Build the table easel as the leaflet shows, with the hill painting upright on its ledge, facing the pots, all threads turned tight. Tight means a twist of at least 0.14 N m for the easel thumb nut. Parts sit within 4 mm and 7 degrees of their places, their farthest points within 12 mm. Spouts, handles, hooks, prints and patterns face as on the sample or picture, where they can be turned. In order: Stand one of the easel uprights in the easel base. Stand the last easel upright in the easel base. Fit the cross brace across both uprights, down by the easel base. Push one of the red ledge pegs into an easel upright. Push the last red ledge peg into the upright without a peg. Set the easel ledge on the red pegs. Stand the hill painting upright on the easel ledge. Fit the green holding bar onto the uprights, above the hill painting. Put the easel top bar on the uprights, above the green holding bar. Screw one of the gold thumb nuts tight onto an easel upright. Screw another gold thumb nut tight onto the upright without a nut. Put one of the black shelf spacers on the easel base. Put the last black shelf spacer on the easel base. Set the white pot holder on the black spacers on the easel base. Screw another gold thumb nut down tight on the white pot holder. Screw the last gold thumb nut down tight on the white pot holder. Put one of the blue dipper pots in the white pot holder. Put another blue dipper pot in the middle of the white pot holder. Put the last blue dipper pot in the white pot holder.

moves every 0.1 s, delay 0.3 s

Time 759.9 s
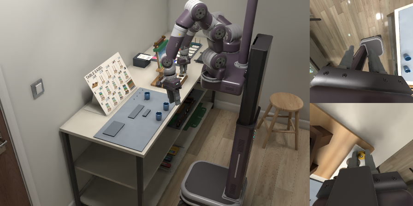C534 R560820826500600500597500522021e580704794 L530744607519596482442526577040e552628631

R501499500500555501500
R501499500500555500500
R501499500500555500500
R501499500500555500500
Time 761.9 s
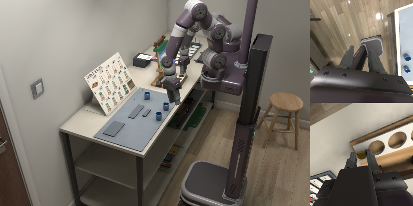C534 R560820826500600500443500418031e581704794 L530744607519596482442526577040e552628631

R500499499500449500500
R501499499500447500500
R501499499500447500500
R501499499500447500500
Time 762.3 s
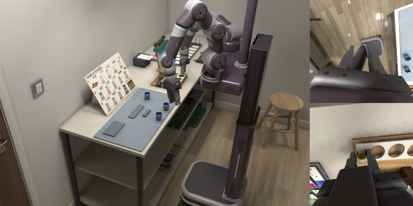C534 R560820826500600500490500401031e581704794 L530744607519596482442526577040e552628631

R501499499500448500500
R501499500500448500500
R500499500500447500500
R500499499500447500500
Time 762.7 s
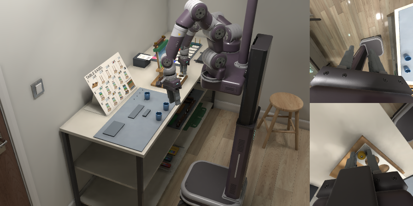C534 R560820826500600500563499423031e580704794 L530744607519596482442526577040e552628631

R501499499500448500500
R501499499500448500500
R501499500500447500500
R501499500500447500500
